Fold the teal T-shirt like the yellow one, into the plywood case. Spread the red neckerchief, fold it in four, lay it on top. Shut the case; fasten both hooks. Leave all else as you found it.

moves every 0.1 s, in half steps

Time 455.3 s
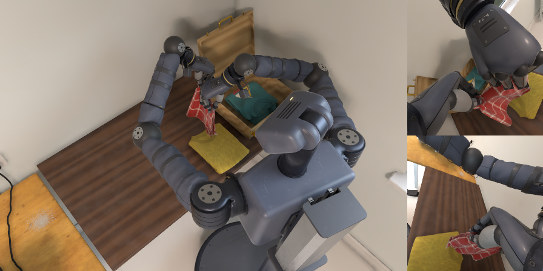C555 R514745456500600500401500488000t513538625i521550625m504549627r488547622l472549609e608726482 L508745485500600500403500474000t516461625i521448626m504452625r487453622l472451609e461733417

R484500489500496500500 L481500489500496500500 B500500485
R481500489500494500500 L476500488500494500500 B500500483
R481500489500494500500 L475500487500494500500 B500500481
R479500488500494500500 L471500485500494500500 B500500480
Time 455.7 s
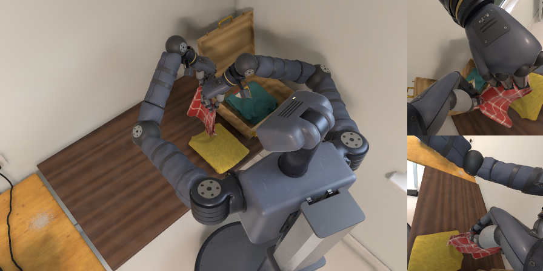C555 R515746457501600500401501490000t513538625i521550625m504549627r488547622l472549609e610726479 L509746486500600500403500476000t516461625i521448626m504452625r487453622l472451609e460735419

R476498486500492500500 L470500484500494500500 B500500479
R474498485500492500500 L467500484500492500500 B500500479
R473500483502492501500 L464500482500492500500 B500500478
R473500483500492503500 L462498481500492500500 B500500477
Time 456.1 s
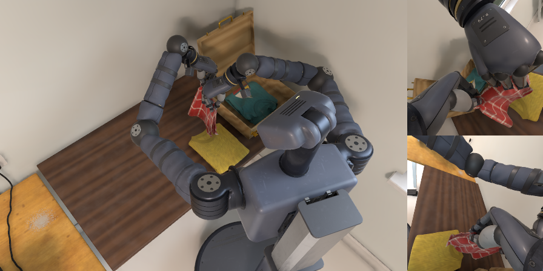C555 R515745457500600500400500490000t513538625i521550625m504549627r488547622l472549609e611726476 L510746486500600500403500476000t516461625i521448626m504452625r487453622l472451609e459736421

R471500482499492502500 L464498482500492500500 B500500476
R470500484500492500500 L464500482499490502500 B500500476
R470500484500490500500 L459500481497490500500 B500500477
R469500481500490500500 L458500480500492500500 B500500477
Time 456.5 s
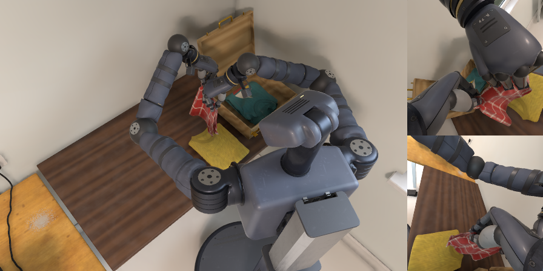C555 R516745458500600500400500490000t513538625i521550625m504549627r488547622l472549609e613726473 L511745487500600499403500476000t516461625i521448626m504452625r487453622l472451609e457737424

R469500481500492500500 L459500479500492500500 B500500477
R469498481500492500500 L460500480500490500500 B500500477
R471500482500490500500 L462500481500490500500 B500500477
R470500484500490500500 L462500481500492500500 B500500478
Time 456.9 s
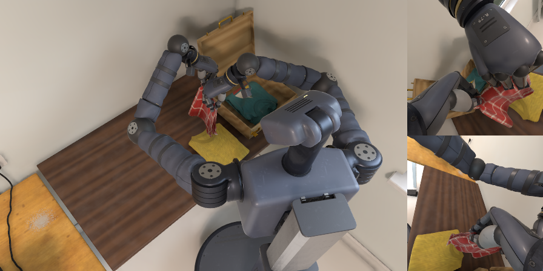C555 R516745458500600500400500490000t513538625i521550625m504549627r488547622l472549609e613725469 L511746486500600500403500476000t516461625i521448626m504452625r487453622l472451609e455739426

R470500484500492500500 L461498483500492500500e471496472 B500500479
R471500482500492500500 L461500483500492500500e468498468 B500500480
R473500483502492501500 L464500482500492500500 B500500481
R474498485502492501500 L467500482498492499500 B500500483
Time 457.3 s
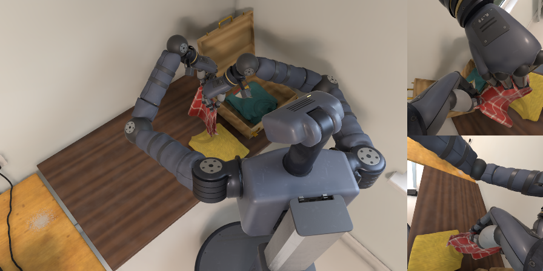C555 R515745457500600500401500490000t513538625i521550625m504549627r488547622l472549609e613725465 L510746486500600500403500476000t516461625i521448626m504452625r487453622l472451609e453739426

R476498486500492500500 L468498483499492502500 B500500484
R478500487500494500500 L470500487499492502500 B500500485
R479500488500494500500 L472500488500494500500 B500500487
R481500489500494500500 L475500487500496500500 B500500489
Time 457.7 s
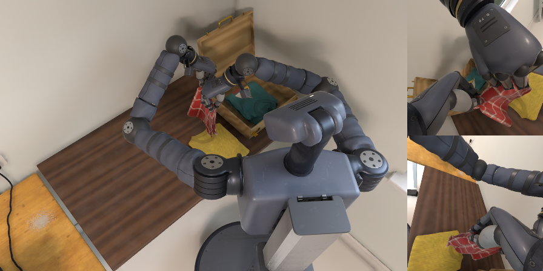C555 R514745457500600500401500489000t513538625i521550625m504549627r488547622l472549609e612725463 L509745486500600500403500475000t516461625i521448626m504452625r487453622l472451609e451739426

R484500489500494500500 L478500487500496500500 B500500491
R485500490e487494498 L481500489500496500500 B500500493
R487500494500498500500e491492499 L484498491500496500500 B500500495
R491500496500498500500 L487498494500496500500 B500500496
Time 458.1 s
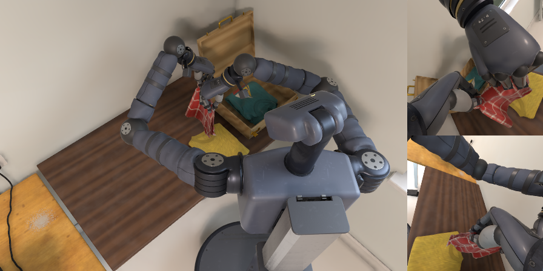C555 R513746456501600500401501488000t513538625i521550625m504549627r488547622l472549609e611723461 L507745485500600500403500474000t516461625i521448626m504452625r487453622l472451609e449739425

R492498494499496502500 L491500496
R493498493 L492500494500498500500
R495500489 L494500491 B503500501
R498500486 L496500488 B505500501
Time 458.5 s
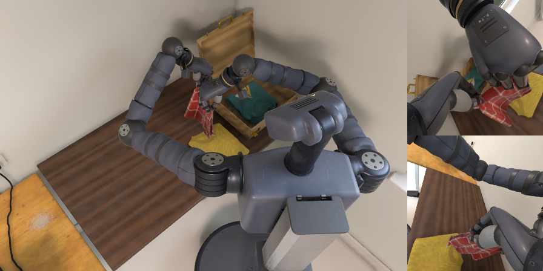C555 R512745455500600500401500487000t513538625i521550625m504549627r488547622l472549609e610724461 L506745484500600500404500473000t516461625i521448626m504452625r487453622l472451609e448739424

R499500487 L499500487 B507500500
R500500486 L501500484 B509500500
R502500480 L502500480 B511500500
R502500477 L502500477 B512500500
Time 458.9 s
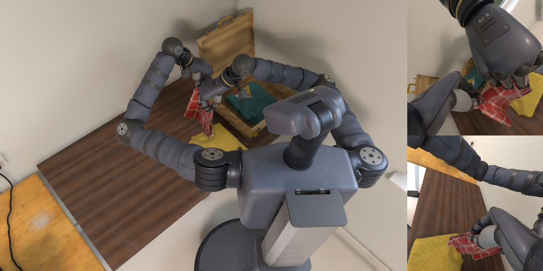C555 R512745455500600500401500487000t513538625i521550625m504549627r488547622l472549609e610724465 L506745484500600500404500473000t516461625i521448626m504452625r487453622l472451609e446739425

R501500474 L501500474 B513500500
R502500472 L501500471 B514500500
R502500470 L502500470 B515500500
R502500470 L502500470 B516500500
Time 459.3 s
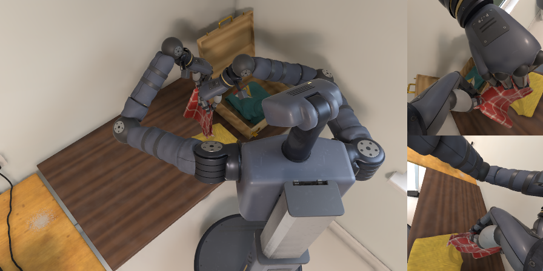C555 R512745455500600500401500487000t513538625i521550625m504549627r488547622l472549609e610724471 L506746484500600500404500473000t516461625i521448626m504452625r487453622l472451609e443739427

R502500470 L502500470 B516500500
R501500471 L501500471 B515500500
R501498471 L501500471 B515500500
R502498472 L501498471 B514500500
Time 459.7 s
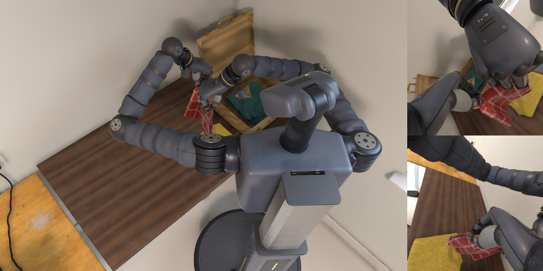C555 R512745456500600500401500487000t513538625i521550625m504549627r488547622l472549609e609723478 L506746484500600500404500473000t516461625i521448626m504452625r487453622l472451609e440739429

R503500475 L503498475 B513500500
R502500477 L502500480 B511500500
R500500478 L501500481 B510500500
R501500484 L500500483 B508500500
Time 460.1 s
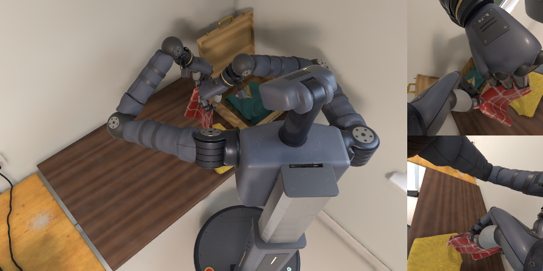C555 R512745456500600500401500487000t513538625i521550625m504549627r488547622l472549609e608723483 L506745485500600500404500473000t516461625i521448626m504452625r487453622l472451609e438738431

R501500488 L499500487 B506500500
R500500493 L501500491 B504500500
R501498496
hold
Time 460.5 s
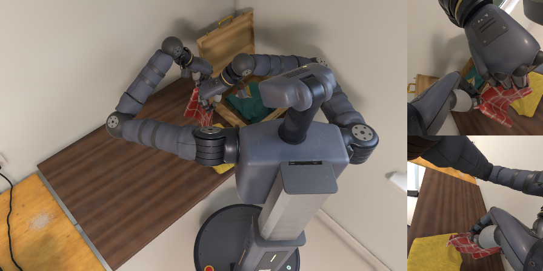C555 R512745456500600500401500487000t513538625i521550625m504549627r488547622l472549609e607723485 L506746485500600500404500473000t516461625i521448626m504452625r487453622l472451609e437738431

hold
hold
R500500500
hold
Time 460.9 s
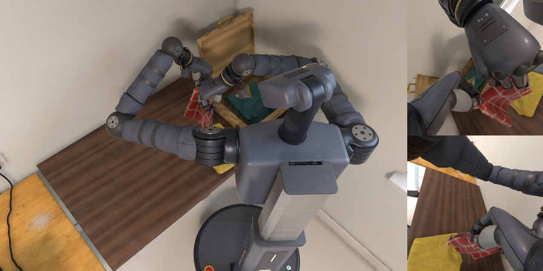C555 R512745456500600500401500487000t513538625i521550625m504549627r488547622l472549609e607723485 L506746485500600500404500473000t516461625i521448626m504452625r487453622l472451609e437738431

hold
hold
hold
hold
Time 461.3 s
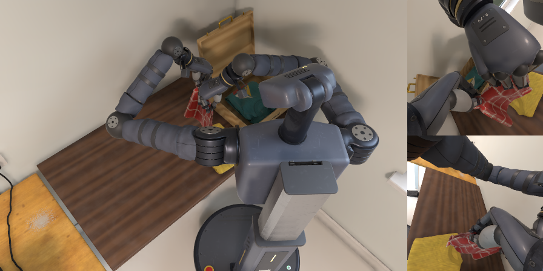C555 R512745456500600500401500487000t513538625i521550625m504549627r488547622l472549609e607723485 L506746485500600500404500473000t516461625i521448626m504452625r487453622l472451609e437738431

hold
hold
R508502503500496500500e510498502 L502502501500496500500
R517506507500490500500e519494504 L503504502500492500500
R521506512500488500500e528494505 L507504505500490500500
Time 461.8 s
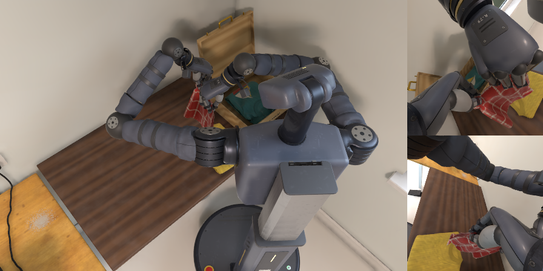C555 R514746457500600500402500482000t513538625i521550625m504549627r488547622l472549609e609723485 L506746485500600500405500469000t516461625i521448626m504452625r487453622l472451609e437738431

R522506513500486500500e527498504 L508504506500488500500
R524508512500486500500e525504503 L508506506500488500500
R525510513500486500500 L510508507500488500500
R526510515500486500500 L511508508500486500500
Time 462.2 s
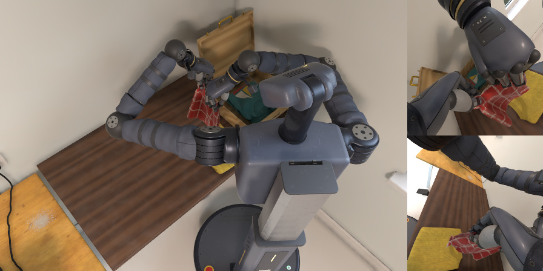C555 R519748460500600500404500472000t513538625i521550625m504549627r488547622l472549609e615723486 L508748487500600500408500460000t516461625i521448626m504452625r487453622l472451609e437737430

R529510518500486500500 L513508509500486500500
R529510518500486500500 L515508510503486500500
R529510518500486500500 L516510511503484500500
R531510519501486498500 L517512514500482500500
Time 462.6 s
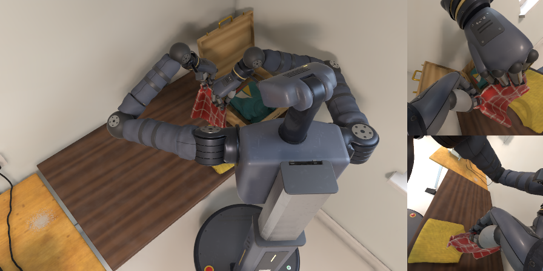C555 R526750464500600500408500462000t513538625i521550625m504549627r488547622l472549609e621727486 L511750489500600500414500450000t516461625i521448626m504452625r487453622l472451609e438738432

R531510522501484498500 L520512516500482500500
R533512523500484500500 L523514519500482500500
R534512524500486500500 L528516519500482500500
R534512524500486500500 L531514522500480500500
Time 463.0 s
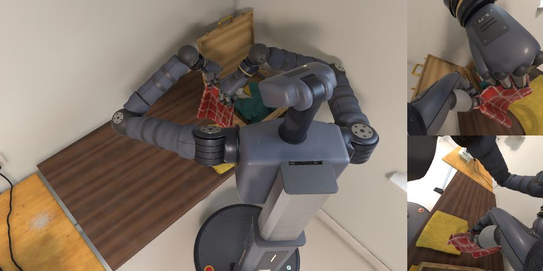C555 R533753469500600500413500451000t513538625i521550625m504549627r488547622l472549609e626730486 L517753493500600500422500438000t516461625i521448626m504452625r487453622l472451609e440741436

R534512524500486500500 L534514524500482500500
R535512527500490500500 L533514526500486500500
R535510527498492499500 L532514527500490500500
R534510528 L532510527
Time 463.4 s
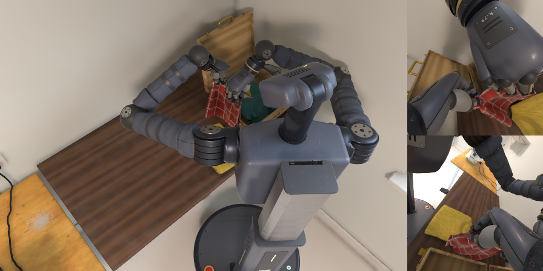C555 R541756475500600500417500445000t513538625i521550625m504549627r488547622l472549609e632733485 L524756499500600500428500431000t516461625i521448626m504452625r487453622l472451609e446744444

R534508528 L532508527502498501500
R535506530e526516494 L532506527502498501500
R535506530 L533504526499498502500
R535506530500500500500 L534504528499498502500
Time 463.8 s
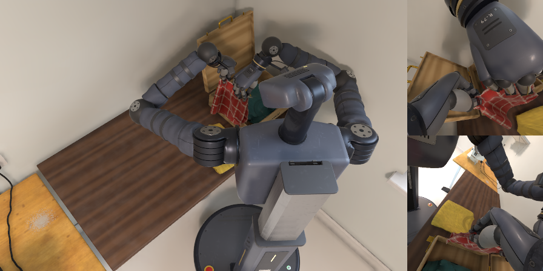C555 R548757482500600500417500445000t513538625i521550625m504549627r488547622l472549609e638736483 L531758506499600499429499430000t516461625i521448626m504452625r487453622l472451609e453746452

R537504531 L533504530499498502500
R535506530 L532506527499498502500
R534506528499500502500 L533506526
R532506527 L531508526
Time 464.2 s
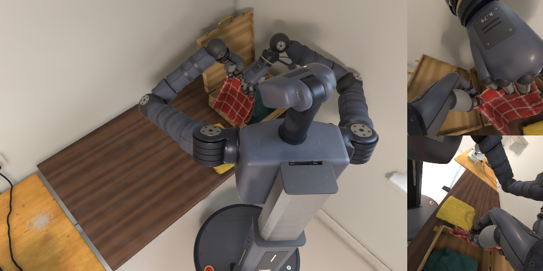C555 R556759488499600499417499445000t513538625i521550625m504549627r488547622l472549609e644738482 L538759512498600498430497429000t516461625i521448626m504452625r487453622l472451609e460746459

R532508527 L529508525499498502500
R531510526500500500500 L527510524
R529512525 L527512524499500502500
R527514524499500502500 L527514521
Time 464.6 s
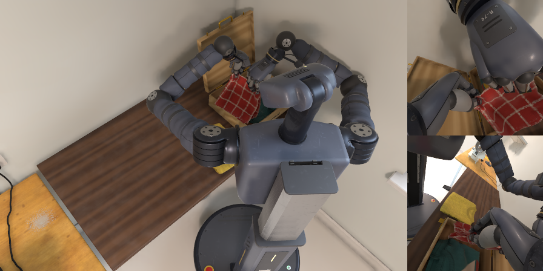C555 R563761494499600499417498445000t513538625i521550625m504549627r488547622l472549609e648739480 L544762517497600497430495429000t516461625i521448626m504452625r487453622l472451609e467747464

R527516524 L525516520499500502500
R526518523 L522518520498500503500
R524518522 L521518519
R522520520499502502500 L521518519499500502500
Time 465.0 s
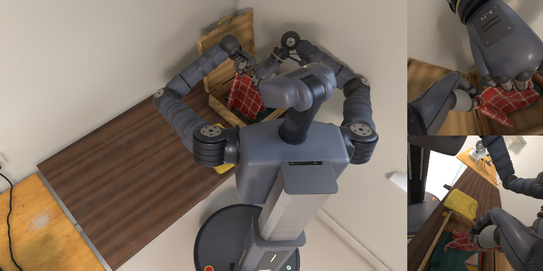C555 R568765499498600498416497445000t513538625i521550625m504549627r488547622l472549609e651741479 L549765522495600495430493429000t516461625i521448626m504452625r487453622l472451609e473747467

R520520516 L520520516499500502500
R520520516 L519520515
R519520515 L517518514499500502500
R517520514499500502500 L515518513
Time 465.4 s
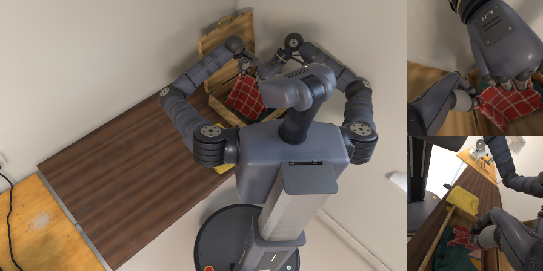C555 R573770503497600498416496446000t513538625i521550625m504549627r488547622l472549609e654743477 L553770525494600494430491429000t516461625i521448626m504452625r487453622l472451609e477748469

R515518513 L516518511499500502500
R514516512 L512516511
R512514511500502500500 L510512510500500503500
R508508506 L507508505
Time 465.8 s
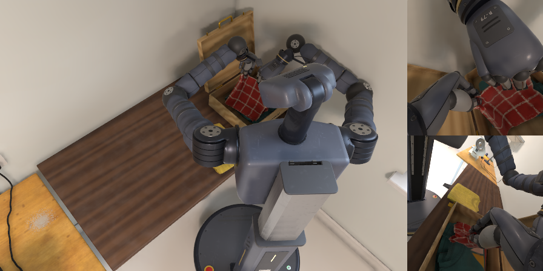C555 R575773505496600497416495446000t513538625i521550625m504549627r488547622l472549609e655744476 L556773527492599494430490429000t516461625i521448626m504452625r487453622l472451609e481749470

Re504494501 L503502502
hold
R503498502
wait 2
L504502501
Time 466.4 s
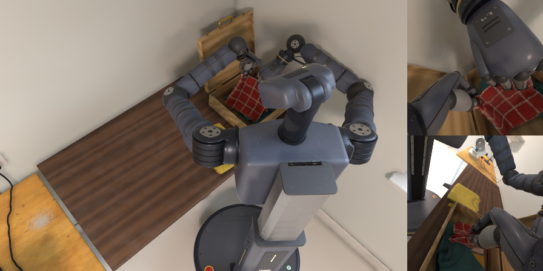C555 R575773505496600497416495446000t513538625i521550625m504549627r488547622l472549609e656744476 L556773527492600494430490429000t516461625i521448626m504452625r487453622l472451609e481749470

L506502502
hold
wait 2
R502500504 L502500504
R503500509 L501500508 B497500500
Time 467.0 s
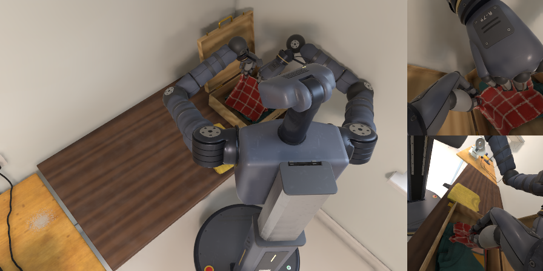C555 R575773505496600497416495446000t513538625i521550625m504549627r488547622l472549609e656744476 L556773528492600494430490429000t516461625i521448626m504452625r487453622l472451609e482749471

R502500514 L502502514 B494500500
R500500517 L501500516 B491500500
R497498518 L499498519500500500500 B489500500
R497498522 L498498523 B488500500
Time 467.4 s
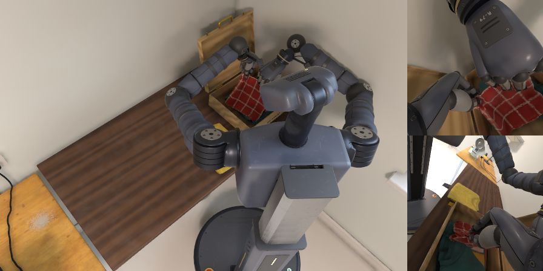C555 R576773506496600497416495447000t513538625i521550625m504549627r488547622l472549609e654743474 L557773528492599493430490429000t516461625i521448626m504452625r487453622l472451609e483748468

R499500526 L498498528 B487500500
R499500529 L499500529 B486500500
R498500528 L501500527 B485500500
R499498526 L499498526 B486500500
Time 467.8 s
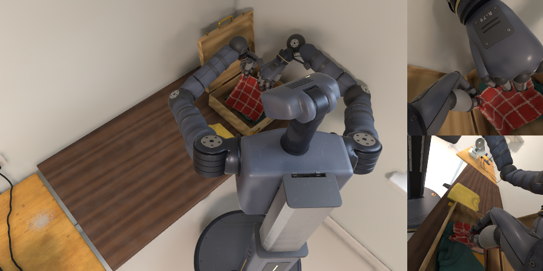C555 R575773506496600497416495447000t513538625i521550625m504549627r488547622l472549609e650742469 L557774528492599493430489429000t516461625i521448626m504452625r487453622l472451609e487747464

R500498522 L498498523 B488500500
R499500519 L498500520 B490500500
R500502517 L499502516 B492500500
R499500512 L500500510 B495500500
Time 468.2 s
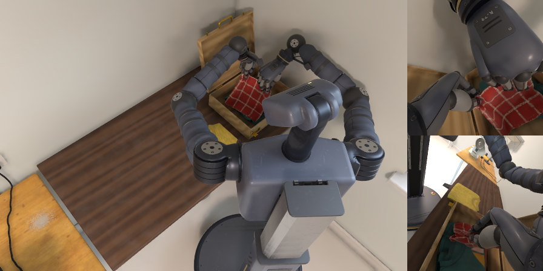C555 R576773506496600497416495446000t513538625i521550625m504549627r488547622l472549609e647741466 L556773528492599493430490429000t516461625i521448626m504452625r487453622l472451609e489745460

hold
hold
hold
R505504503501500498500 L503504502
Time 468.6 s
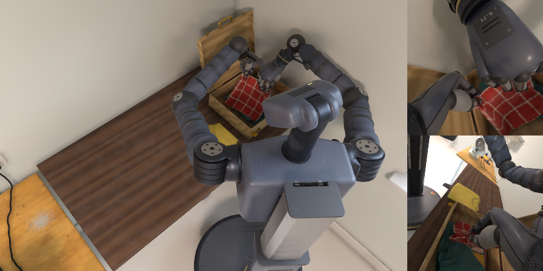C555 R575773506496600497416495446000t513538625i521550625m504549627r488547622l472549609e646740466 L556773528492599493430490429000t516461625i521448626m504452625r487453622l472451609e490745460

R508508506502502497500 L507508505501500498500
R509512508502502497500 L510512507502500497500
R510514510502502497500 L510514510502500497500
R510516510505502496500 L509516511502500497500
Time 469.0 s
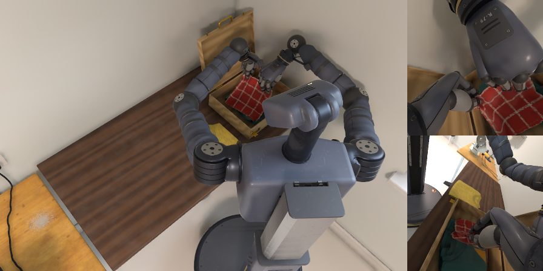C555 R577776508499600499415498447000t513538625i521550625m504549627r488547622l472549609e647741466 L558776530494600495430492429000t516461625i521448626m504452625r487453622l472451609e491746460

R512516511505502496500 L510516510502500497500
R512518511503502495500 L511518508504500498500
R514520512503502495500 L512520511504500498500
R512522511505502496500 L514520512502500497500
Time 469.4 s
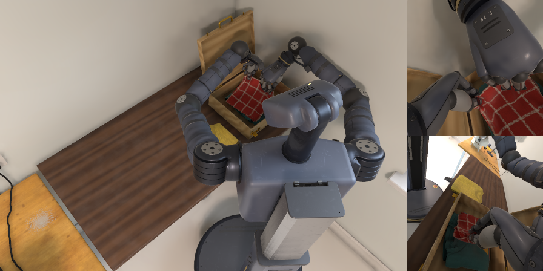C555 R580780510502600502414503449000t513538625i521550625m504549627r488547622l472549609e647741465 L561780532496600497430495429000t516461625i521448626m504452625r487453622l472451609e493748460

R515522510503504495500 L514520512
R513524509503504495500 L513522509501500498500
R512524511505502496500 L513522509
R512524511505502496500 L510524510
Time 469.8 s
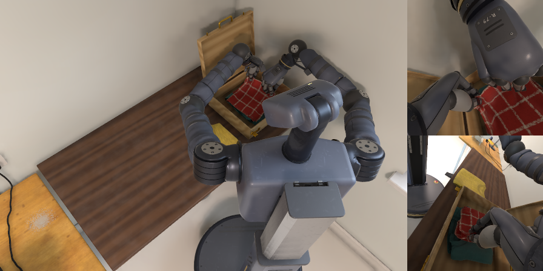C555 R583785513506600505413507451000t513538625i521550625m504549627r488547622l472549609e648743465 L564785534497600497430496429000t516461625i521448626m504452625r487453622l472451609e497750460

R510524510502502497500 L510524510
R510524507502502497500 L510522510
R510524507504502498500 L510520510
R510522507504502498500 L510522507
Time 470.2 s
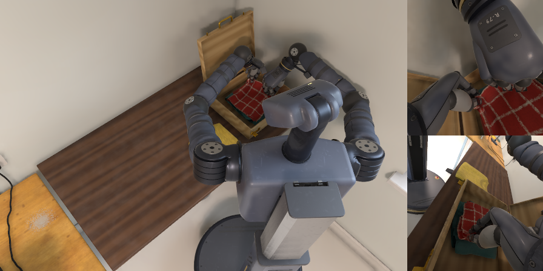C555 R586791515508599507413510453000t513538625i521550625m504549627r488547622l472549609e648744464 L566790537497600497430496429000t516461625i521448626m504452625r487453622l472451609e501751460

R508522506502502497500 L508522506
R507520507502502497500 L507518507
R505520506 L505516506
R505518503501500498500 L507516505
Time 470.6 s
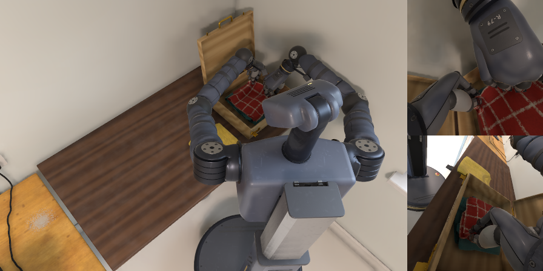C555 R587795517510599509412513454000t513538625i521550625m504549627r488547622l472549609e648746464 L568794538497600497430496429000t516461625i521448626m504452625r487453622l472451609e504752460

R503514502 L505514503
hold
R500502500
hold
L500500500
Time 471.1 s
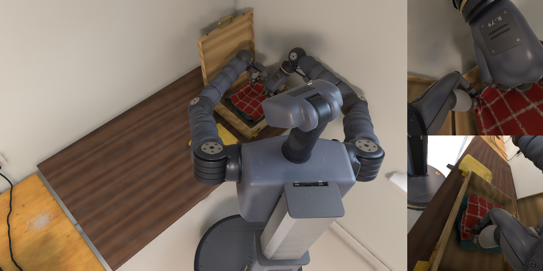C555 R588797517510599509412513454000t513538625i521550625m504549627r488547622l472549609e648747464 L568796539497600498430496429000t516461625i521448626m504452625r487453622l472451609e505752460

hold
Rt504525490
R500500500501502498500t503516494i499495498m501499497r499506501l499505501 L502500501t500484494i500508497m500499499r499494500l499495501
R502500501t502498498i500510500m500510498r499513501l498514501 L503498502t499502498i501493500m500488500r499484501l499486501
R503498502503500500500t502486500i500519501m500516500r500522501l500519500 L503498502t499515499i500483500m500483500r499477500l500479501
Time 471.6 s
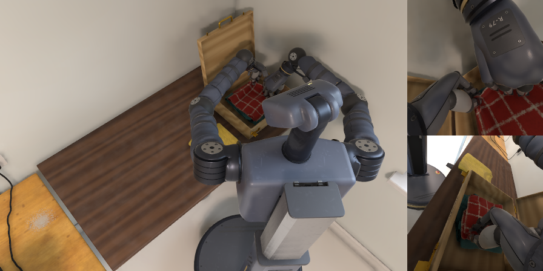C555 R588797517511599509412514455000t513539624i521552626m504552625r487552622l471555610e648747464 L569796539497600498430496429000t516461625i521447626m504448625r487447622l471446610e506752460

R505498503t502482500i500521499m500520500r500517500l501519499 L503500502t499518499i499481499m500479500r501481500l501484500
R505500503501500498500r501508499l503508499 L503500502i500484499m500486500r501489499l501492499
R503500502t500494500i500506499m500507499r500506499l501506499 L503500502t500506500i500494499m500493500l501494499
R502500501501500498500i500501500 L503500502
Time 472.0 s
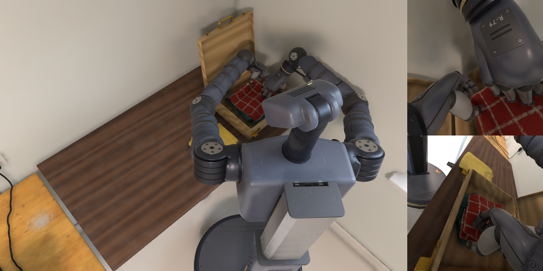C555 R589797518512599511412515455035t515522624i521572625m504572625r487570622l473572609e648746464 L570796540497600497430496429035t515478624i521428625m504428625r487428622l472428610e507752461

R503500502 L503498502
R503500502501500498500l500501500 L503498502
R503498502502500497500 L505500503
R502498504 L504500505
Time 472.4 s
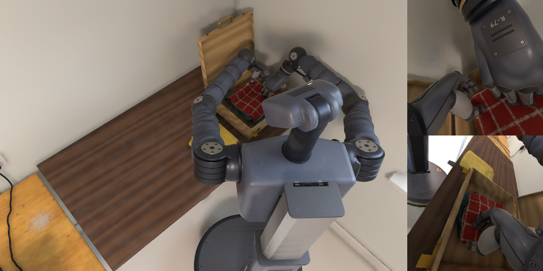C555 R590797518514598512413518455035t515522624i521571625m504571625r487572622l472574609e648746464 L571796541497600497430496429034t515478624i521428625m504428625r487428622l472426609e508751461

R502500504501502498500
R503500502 L503498502
R503500502503500500500 L503500502
hold
